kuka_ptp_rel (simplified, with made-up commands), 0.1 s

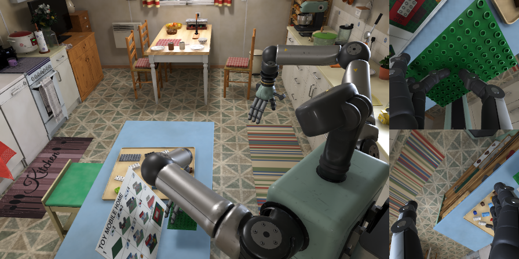R joints -30 140 29 93 -75 41 35, 528 -395 439, 0 0 -100, 0 100 0, 126, tips 0 -75 145, 23 74 147, 0 74 147, -23 74 147. L joints 97 9 -128 79 -55 14 -109, 577 74 108, 0 0 -100, -2 -100 0, 14, tips 0 17 145, 23 -79 145, 0 -15 146, -23 -79 145. Torso joints 828. Base. Camera -113 574 1112, 63 -54 -56, -66 -75 -3

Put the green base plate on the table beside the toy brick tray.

R: PTP_REL {A1 0.43, A2 0.46, A3 -0.11, A4 -0.57, A5 -0.52, A6 0.72, A7 -0.59}
L: PTP_REL {A1 -0.74, A2 -0.46, A3 -0.43, A4 -0.88, A5 0.57, A6 -0.10, A7 -0.17}
L: GRIP(0.0)
SET_torso({t1 -6.2})
